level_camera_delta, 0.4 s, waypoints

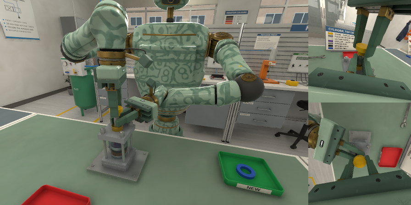R -102 161 356, -1 100 0, 3 0 -100, 34. L -102 199 357, -64 9 -77, -77 -1 64, 15. Base. Camera 351, 1 37 93, 100 -2 0

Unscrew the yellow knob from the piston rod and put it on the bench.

R500494500500500500466 L500501500500500500485 B500500500
